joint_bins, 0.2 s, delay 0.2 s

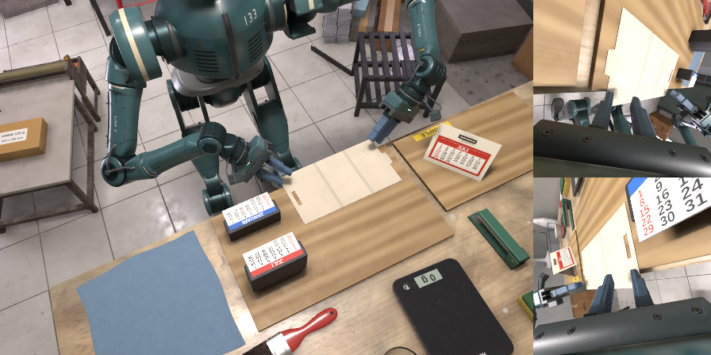R joints 32 29 -49 128 -141 67 -103, 404 22 47, 43 68 -60, 6 -68 -73, 27. L joints 73 89 -86 112 -54 54 -167, 392 300 48, 20 -67 -72, 4 -73 69, 28. Torso joints 292. Base. Camera 895 -174 908, -50 15 -85, 37 93 -5

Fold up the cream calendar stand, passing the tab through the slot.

129 128 129 129 129 130 129 63 129 128 129 128 128 129 129 64 126 128 128 128
